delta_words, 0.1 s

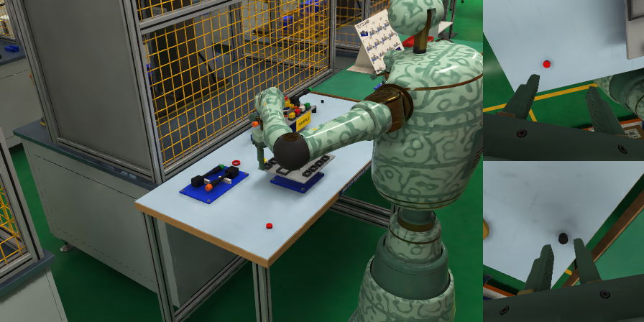R 631 942 2170, 0 100 0, -13 0 99, 28. L 43 780 1378, -1 100 0, 91 1 41, 62. Base. Camera 990, -3 49 87, 100 7 0

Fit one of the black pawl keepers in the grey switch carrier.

R down 6 L close 1 B500500500
